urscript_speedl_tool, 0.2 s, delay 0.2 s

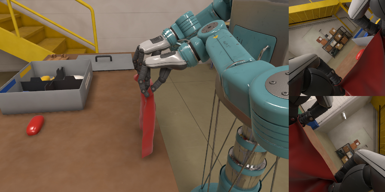R -13 262 668, -37 93 7, -88 -32 -36, 0, tips 13 39 125, 18 50 125, 3 47 125. L 10 262 510, -33 94 -3, 94 33 -10, 0, tips 14 -42 124, 23 -48 125, 3 -46 125. Base. Camera 510, 0 48 88, 100 0 0

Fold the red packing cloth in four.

speedl(in_tool([-0.002, 0.054, 0.086, 0.15, -0.01, -0.03]), a=5) # right
rq_move(254) # right
set_thumb([0.000, 0.000, 0.000]) # right
set_index([0.000, 0.000, 0.000]) # right
set_middle([0.000, 0.000, 0.000]) # right
speedl(in_tool([-0.010, -0.055, 0.083, -0.15, 0.00, 0.01]), a=5) # left
rq_move(255) # left
set_thumb([0.000, 0.000, 0.000]) # left
set_index([0.000, 0.000, 0.000]) # left
set_middle([0.000, 0.000, 0.000]) # left
set_base([0.000, 0.000, 0.00])
